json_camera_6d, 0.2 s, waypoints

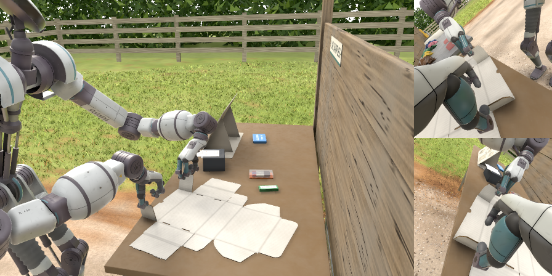R -208 244 1326, 6 92 39, 51 -37 78, 28, tips 24 25 133, 25 92 135, 9 54 93. L -81 171 1513, 1 96 29, 50 -25 83, 30, tips 24 -23 134, 24 -92 135, 9 -55 93. Base. Camera 758, -3 -94 -34
{"right": {"position": [-0.208, 0.244, 1.326], "rotation": [-0.857, -0.151, 0.492, 0.511, -0.368, 0.777], "gripper": 0.028, "thumb": [0.024, 0.025, 0.133], "index": [0.025, 0.092, 0.135], "middle": [0.009, 0.054, 0.093]}, "left": {"position": [-0.081, 0.171, 1.513], "rotation": [-0.864, -0.137, 0.485, 0.504, -0.255, 0.825], "gripper": 0.030, "thumb": [0.024, -0.023, 0.134], "index": [0.024, -0.092, 0.135], "middle": [0.009, -0.055, 0.093]}, "base": [0.000, 0.000, 0.000]}

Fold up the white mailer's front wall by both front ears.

{"right": {"position": [-0.210, 0.243, 1.323], "rotation": [-0.857, -0.155, 0.491, 0.511, -0.374, 0.774], "gripper": 0.031, "thumb": [0.024, 0.022, 0.136], "index": [0.025, 0.092, 0.135], "middle": [0.009, 0.054, 0.093]}, "left": {"position": [-0.080, 0.170, 1.516], "rotation": [-0.862, -0.144, 0.485, 0.506, -0.242, 0.828], "gripper": 0.031, "thumb": [0.023, -0.021, 0.136], "index": [0.024, -0.092, 0.135], "middle": [0.008, -0.055, 0.093]}, "base": [0.000, 0.000, 0.000]}
